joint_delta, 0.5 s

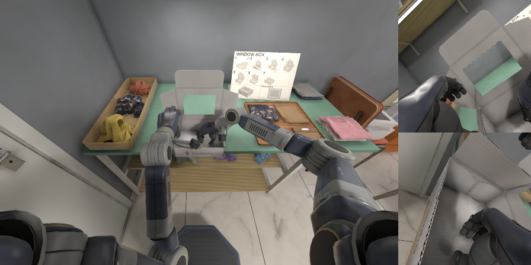R joints 30 69 -88 72 90 -53 -34, 544 -36 16, 0 0 -100, 34 94 0, 30, tips 15 24 123, 21 68 125, 4 70 125, -13 72 121, -27 73 110. L joints -79 25 66 121 -23 -54 -5, 524 95 171, 60 -1 -80, -80 2 -60, 72, tips 14 -3 124, 21 -90 125, 4 -91 125, -13 -91 122, -28 -92 108. Torso joints 506. Base. Head 0 49. Camera 109 0 585, 66 0 -75, 0 -100 0

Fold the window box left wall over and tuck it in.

R500494497496498503494498t500501500i500500501m500500500r500500501l500500500 L504589488435384442506502t502502501i500500500m500500500r500500500l500500500 B500500500
